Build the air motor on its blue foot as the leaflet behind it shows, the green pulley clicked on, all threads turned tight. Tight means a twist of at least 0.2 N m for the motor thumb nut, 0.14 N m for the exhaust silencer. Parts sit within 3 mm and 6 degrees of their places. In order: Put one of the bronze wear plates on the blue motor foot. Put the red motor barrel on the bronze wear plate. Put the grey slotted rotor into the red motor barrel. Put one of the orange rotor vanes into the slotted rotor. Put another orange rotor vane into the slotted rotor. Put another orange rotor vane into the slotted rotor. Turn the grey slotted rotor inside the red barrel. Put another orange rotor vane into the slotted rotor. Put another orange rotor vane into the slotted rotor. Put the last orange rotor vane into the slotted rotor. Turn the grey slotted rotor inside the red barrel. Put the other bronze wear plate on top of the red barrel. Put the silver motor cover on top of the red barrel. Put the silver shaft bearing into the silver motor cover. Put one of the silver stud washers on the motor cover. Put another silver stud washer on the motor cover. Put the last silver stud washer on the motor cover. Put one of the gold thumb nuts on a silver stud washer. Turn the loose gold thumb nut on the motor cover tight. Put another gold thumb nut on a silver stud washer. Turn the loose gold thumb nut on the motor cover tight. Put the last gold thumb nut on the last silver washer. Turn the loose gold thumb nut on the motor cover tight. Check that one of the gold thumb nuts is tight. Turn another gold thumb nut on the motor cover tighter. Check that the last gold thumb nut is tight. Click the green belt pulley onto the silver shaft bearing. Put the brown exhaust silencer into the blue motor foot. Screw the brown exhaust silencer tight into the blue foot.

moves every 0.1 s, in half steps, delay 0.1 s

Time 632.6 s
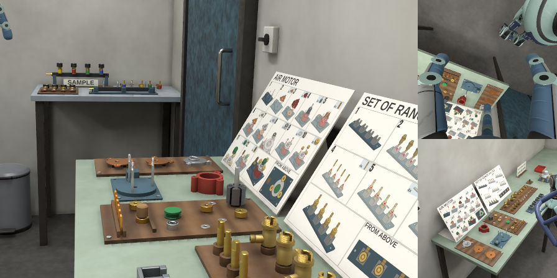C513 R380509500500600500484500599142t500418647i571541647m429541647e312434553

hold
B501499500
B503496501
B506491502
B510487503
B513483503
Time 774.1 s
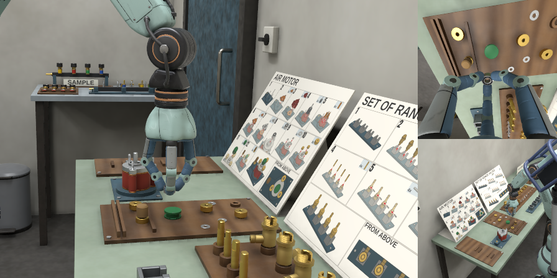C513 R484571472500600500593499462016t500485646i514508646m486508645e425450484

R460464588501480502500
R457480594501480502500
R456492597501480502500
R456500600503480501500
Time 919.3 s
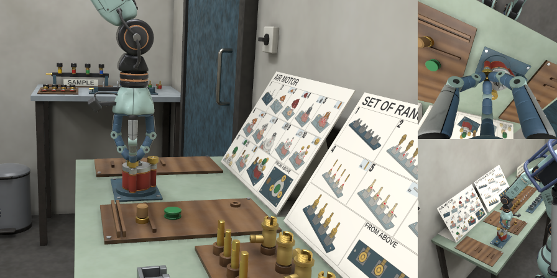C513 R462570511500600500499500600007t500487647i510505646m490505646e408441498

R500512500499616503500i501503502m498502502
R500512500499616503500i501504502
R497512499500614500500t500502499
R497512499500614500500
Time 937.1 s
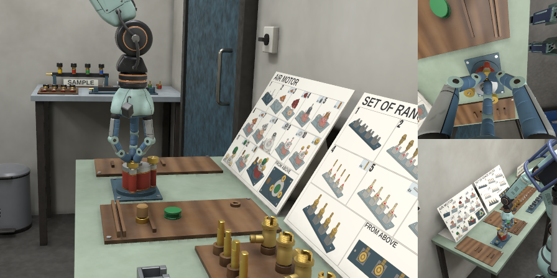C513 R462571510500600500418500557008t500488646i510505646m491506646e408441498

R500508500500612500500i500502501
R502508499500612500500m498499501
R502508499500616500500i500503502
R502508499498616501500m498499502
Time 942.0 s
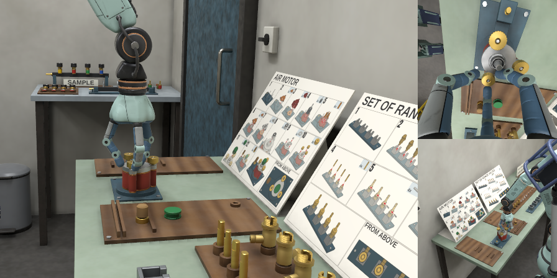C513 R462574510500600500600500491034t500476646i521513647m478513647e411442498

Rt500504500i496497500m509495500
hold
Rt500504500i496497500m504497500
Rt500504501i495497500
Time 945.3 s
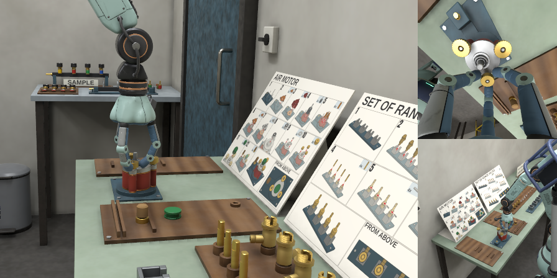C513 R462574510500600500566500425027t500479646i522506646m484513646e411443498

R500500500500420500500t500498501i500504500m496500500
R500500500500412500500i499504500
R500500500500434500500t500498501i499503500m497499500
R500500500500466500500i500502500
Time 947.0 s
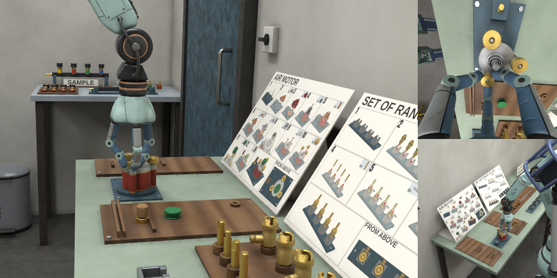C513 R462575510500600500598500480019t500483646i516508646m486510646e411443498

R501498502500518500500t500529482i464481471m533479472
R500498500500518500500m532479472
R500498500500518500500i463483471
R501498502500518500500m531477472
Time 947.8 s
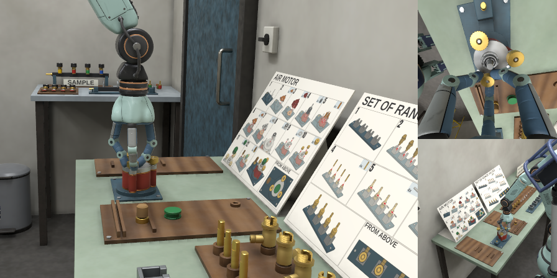C513 R462575510500600499590500456019t500483646i517505645m488513645e412443499

R502498499500518500500i462488472m529472472
R500498500500518500500
R502496499502518499500i461490472m528472472
R502498499502518499500t501528482i460491472
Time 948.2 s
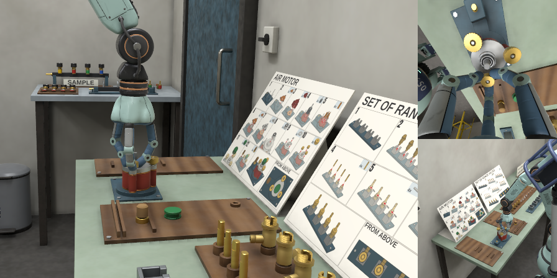C513 R462575510499600499583500445019t500484645i517503645m487512645e412443499

R502498499500518500500
R502496499500516500500t501528482i459493472m528471472
R502498499500510500500
hold
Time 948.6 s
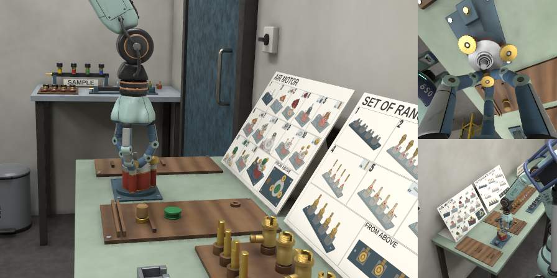C513 R462574510499600500576500436018t500483646i516505646m487511645e412443498

hold
R500496500499482498500t501522487i468489478m525478478
R500496500499466498500t500508496i488497495m508491495
R500496500500476500500t500499500i501500500m500501500
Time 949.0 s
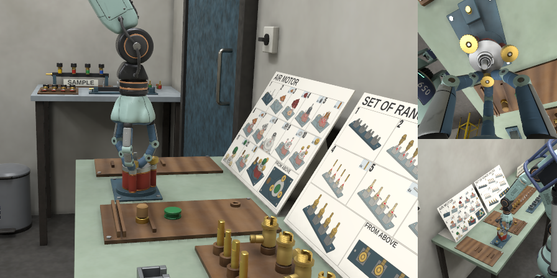C513 R462574510500600499582499442019t500483646i516506646m486511646e412443498

Rt500497500i503501500m499502500
R499498498500498500500t500496500i504502500m498502500
Rm498501499
R500500500t500499500
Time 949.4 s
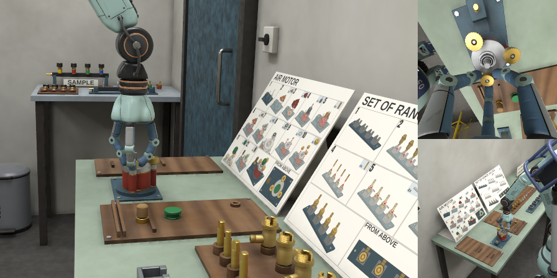C513 R462574510500600499586500449027t500479646i520508646m484513646e411443498

Rt500499500i501502500m497500500
Rt500498500i500503500
Ri500503500m497499501
R500498500
R500480500t500499501
R498462504500502500500
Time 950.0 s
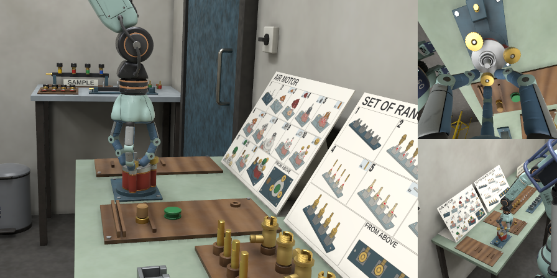C513 R462573510500600499586500449032t500476646i521512646m480512646e411443498

R493458523500508500500
R487464548500514500500
R482480567501518502500
R481498573501520502500
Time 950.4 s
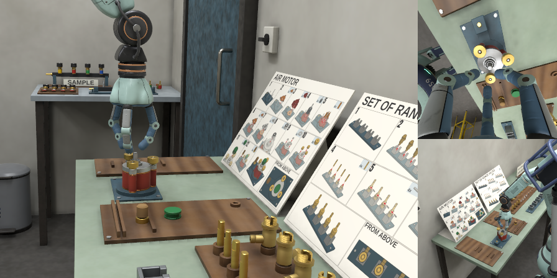C513 R460565517500600499582499442032t500475647i521512646m479512646e405440498

R486520553500514500500
R492536529
R497540511
R501536502
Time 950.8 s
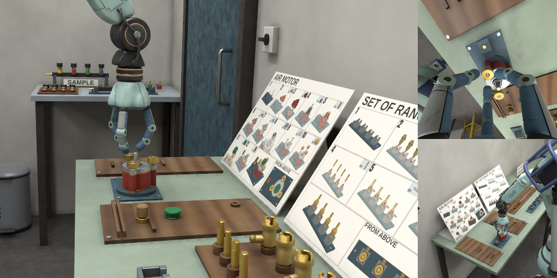C513 R458570527500600499577499436033t500475647i521512646m479512646e407441502

R500522500
R500508500
hold
R499500498
Rt500506499i496498500m504497500
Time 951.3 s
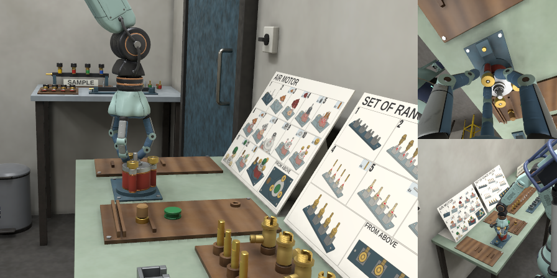C513 R458574527500600499577499436033t500475647i521512646m479512646e410443504

hold
Rt500505500m504497500
Rt500504500i500501500m504497500
Rt500499500i499500500m502499500
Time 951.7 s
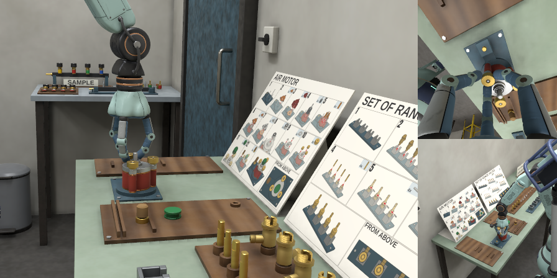C513 R458574527500600499577500436024t500481647i519511647m483509647e410443504

Rt500509496i487492494m512493494
Rt500517491i477486486m521488486
Rt500515492i480488488m519489488
R500500500500502500500t500517491i477486486m522488486
R502498499501508502500t500520489i475484483m525487483
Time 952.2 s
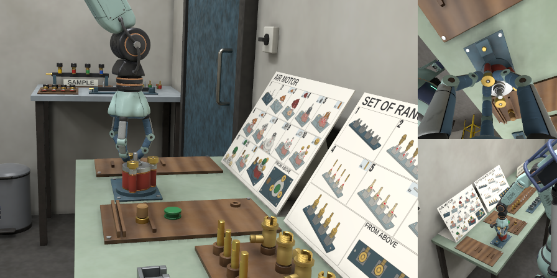C513 R458574527500600499577500436020t500483645i516510646m485508646e410443504

R502498499501514502500
R502500499500516500500i475485483
R502498499502516499500t500521488i473485481m526486481
R500498500500518500500t500523487i471485480m527484480
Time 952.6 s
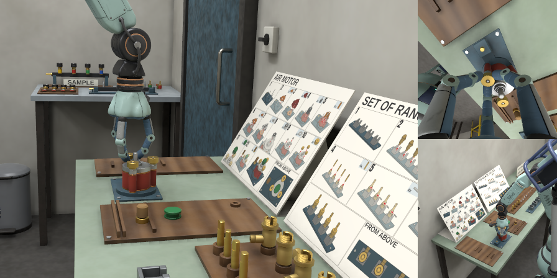C513 R458574527499600500570500429019t500483645i517508646m486509645e411443504

R502498499500518500500t500525484i468483476m530482476
R502498499500516500500t500526484i465483474m530481475
R503498501500518500500t500528482i464483472m531479473
R503498501500518500500i463484472
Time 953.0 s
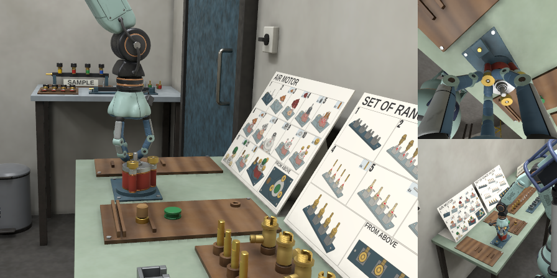C513 R458574527499600500560501420019t500483645i518506646m488510645e411443504

R503498501499518498500i463485472
R503498501499518498500
R503498501500518500500i462486472m528477474
R504498500500518500500
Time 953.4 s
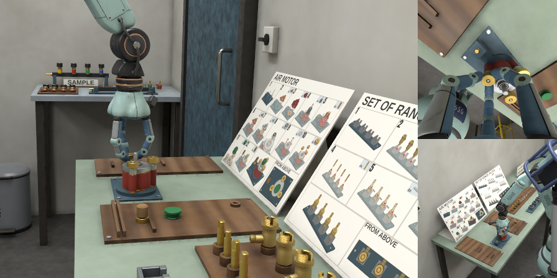C513 R458574527500600500549500413019t500484645i519505645m489511645e410443504

R504498500500518500500i461488472m527475474
R503498501500518500500
R504498500500518500500t501527483i460489471m526474474
R504498500502512499500
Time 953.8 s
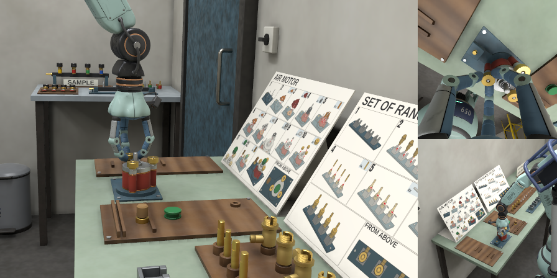C513 R458574527499600500538500407019t500484645i519505645m489511645e411443504

hold
hold
R503498501499510498500t501527482i460490471m526473474
R503498501499516498500
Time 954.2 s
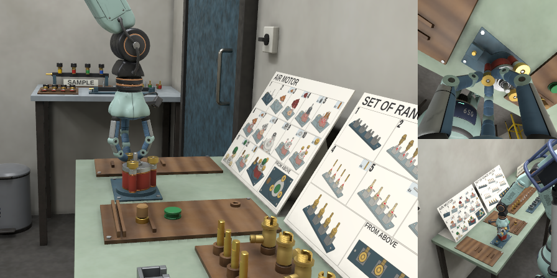C513 R458575527500600501534501406018t500483645i518506645m488510645e411443504

R504498500500512500500
hold
hold
R502498499500510500500t501527482i459490471m526473473
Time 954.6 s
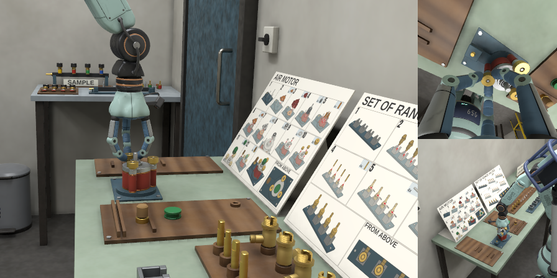C513 R458575527500600500529500404018t500483645i518506645m488510645e410443504

R502498499500516500500t501527482i459491471m526472473
R503498498500512500500t501527483
R502498499500506500500t501527483
Rt501528482
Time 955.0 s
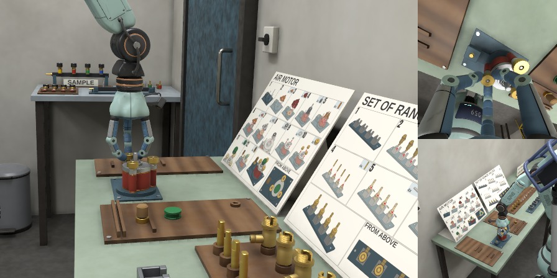C513 R458574527500600500522500402018t500483645i517507645m487509645e411443504

Rt501528482
R502498499500500500500t501522488i467489478m524480480
R502498499500484500500t500508496i488497495m508492495
R502498499500468500500t500499500i501501500m499500500
R502498499500476500500t500497500i502502500m498501500
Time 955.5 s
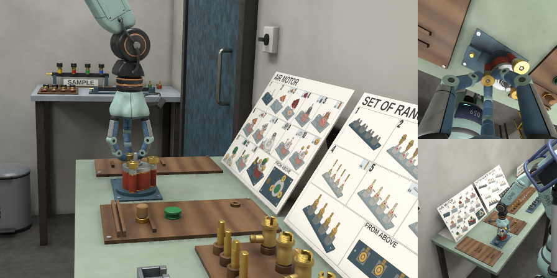C513 R458574527500600500527500404019t500483645i518507646m487509645e411443504

Rt500497500i503502500m498502500
R502498499500498500500i502501500
Ri501500500
R500500500
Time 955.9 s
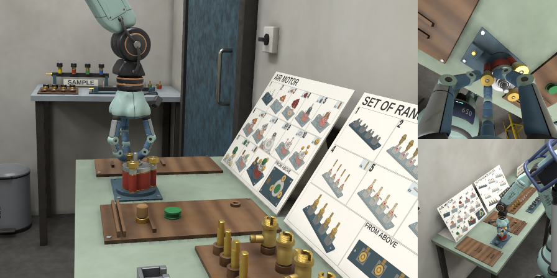C513 R458574527500600500538500407026t500479646i521509646m484511646e410443504

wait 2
Rt500496500i503503500m494502500
Rt500495501i503504501
Rm494502501
Rt500497501
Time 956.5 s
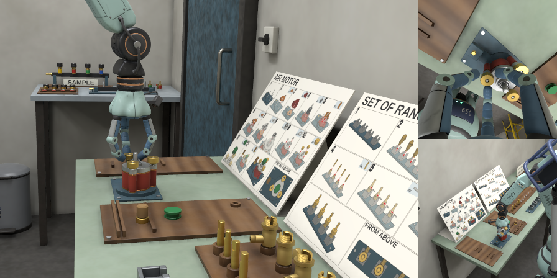C513 R458574527500600500538500407034t500475646i523512646m479513646e410443504

Ri501501500
Ri500501500
Ri500501500
Rm499500500
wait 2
R500482500t500503499i496498499m504498499
R502462499500496500500t500510496i488493495m512493495
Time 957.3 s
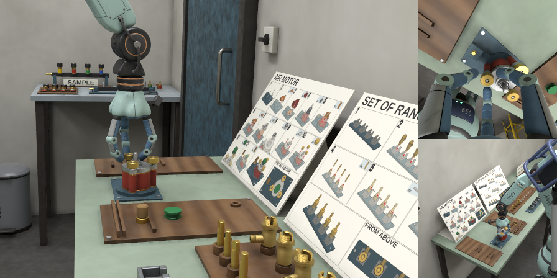C513 R458574527500600500538500407038t500473647i524513647m476513647e410443504

R517450494500476500500t500504499i495497499m505497499
R535450488500452500500t500509497i489494495m511494495
R552470482500428500500t500496503i505503503m495503503
R562496479500418500500t500496502
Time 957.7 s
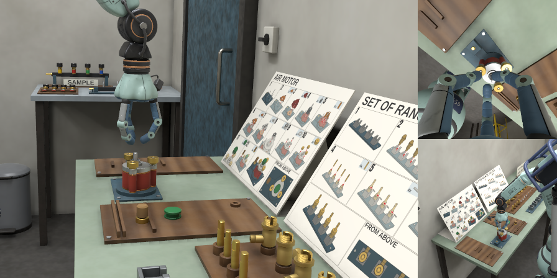C513 R463564525500600500560500420017t500482644i514508643m486508643e406441501

R550526481500430500500t500494502
R527548490499450498500
R510550496499474498500
R502540499
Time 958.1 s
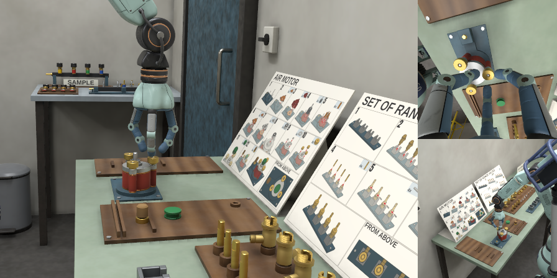C513 R472570522500600500589500455032t500476646i521512647m479512647e414445502

R500522500
R500508500
hold
hold
Rt500510500i495497500m505497500
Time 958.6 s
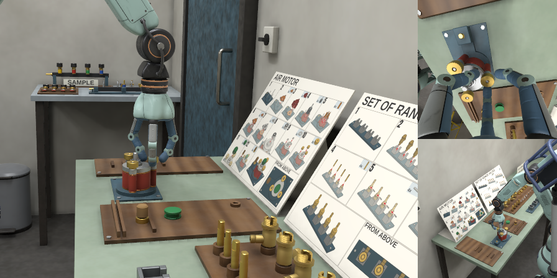C513 R472574522500600500590500456032t500475646i521512647m479512647e418447503

hold
Rt500505500i495497500m505497500
Ri498499499m502499499
Rt500512494i485491492m515491492
Rt500522488i474485482m526485482
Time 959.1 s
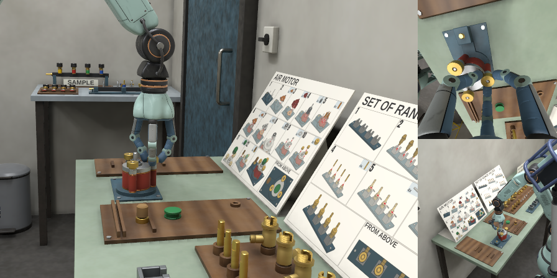C513 R472574522500600500590500456022t500482647i517510647m483510647e418447503

R500500500500502500500t500526484i470482477m531482477
R501500497500508500500t500525485i471483478m530483478
R501500497500514500500i471483478m530483477
R502498499500516500500t500526484i469483476m530482476
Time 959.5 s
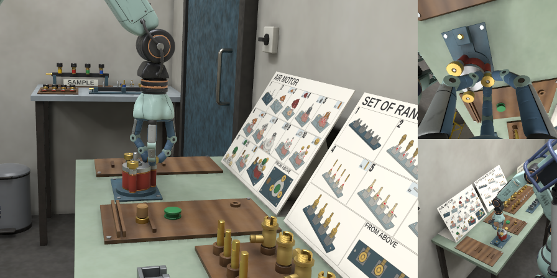C513 R472574522500600500588500453019t500484646i516508646m485509646e418447503

R502498499500518500500
R500498500500518500500
R500498500499518498500
R502498499499518498500i467484475m529479476
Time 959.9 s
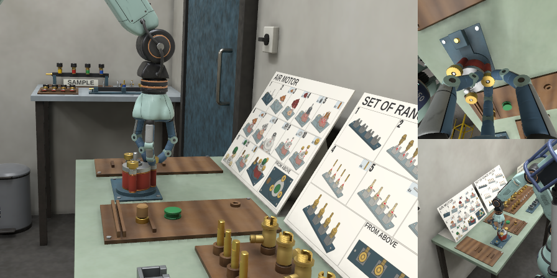C513 R472574522500600500581500442019t500484646i517507646m486510645e418447503

R502498499500518500500
R502498499500518500500i465486475m528478477
R502498499500518500500m527477477
R503498501500518500500i465487475m526477477
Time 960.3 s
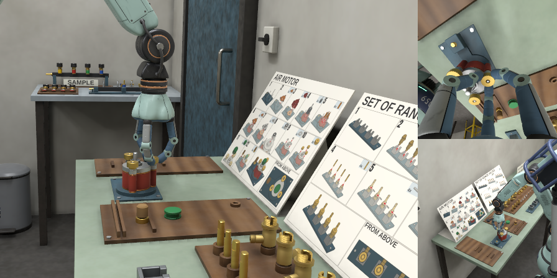C513 R472574522500600500573500431018t500483646i517506646m487511645e418447503

R502498499500518500500i465488475
R502498499500518500500
R502498499500518500500m526476477
R502498499500518500500
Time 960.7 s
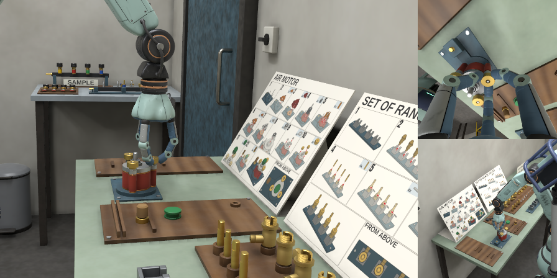C513 R472574522500600500563500423018t500483646i517506646m487511645e418447503

R502498499499514498500
Ri464489475m525476477
hold
R502498499500502500500
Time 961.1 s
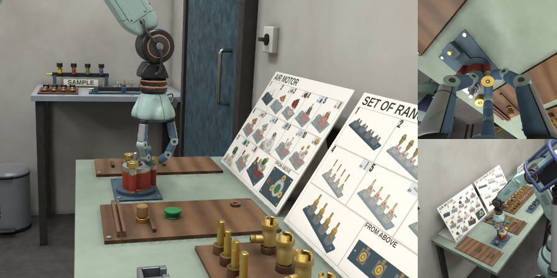C513 R472574522500600500558499418018t500483646i517506646m487510645e418447503

hold
R502498499500506500500m525475477
R502498499500510500500
R502498499500514500500
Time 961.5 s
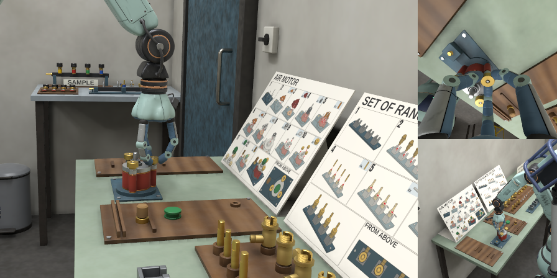C513 R472574522500600500556500417018t500483646i517507646m486509646e418447503

R502498499500516500500
R502498499500514500500
hold
Rt501527483i464489475m525474477
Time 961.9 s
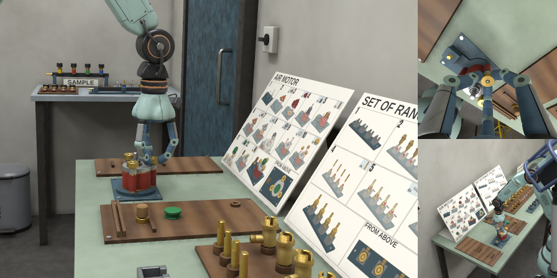C513 R472574522500600500548500412018t500483646i516507646m486509646e418447503

hold
hold
R500498500500508500500
R500498500500516500500
